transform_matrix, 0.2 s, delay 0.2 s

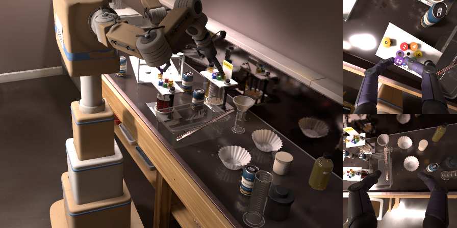R 415 -421 486, 54 17 -82, 3 -98 -18, 84, tips 0 -51 146, 0 50 146. L 404 109 254, 17 11 -98, 53 -85 -1, 16, tips 0 15 146, 0 -17 146. Base. Camera -295 -1607 1059, 36 79 -50, 93 -37 7
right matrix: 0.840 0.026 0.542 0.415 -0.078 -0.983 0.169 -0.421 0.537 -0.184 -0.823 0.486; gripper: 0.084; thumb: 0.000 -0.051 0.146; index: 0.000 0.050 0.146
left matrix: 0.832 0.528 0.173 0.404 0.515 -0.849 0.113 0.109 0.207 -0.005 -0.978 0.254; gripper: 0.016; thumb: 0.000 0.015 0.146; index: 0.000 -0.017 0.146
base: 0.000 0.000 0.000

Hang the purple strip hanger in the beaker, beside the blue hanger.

right matrix: 0.839 0.026 0.543 0.415 -0.078 -0.983 0.168 -0.421 0.538 -0.183 -0.823 0.486
left matrix: 0.831 0.527 0.177 0.403 0.515 -0.850 0.110 0.109 0.209 -0.001 -0.978 0.212; gripper: 0.001; thumb: 0.000 -0.003 0.138; index: 0.000 0.008 0.135
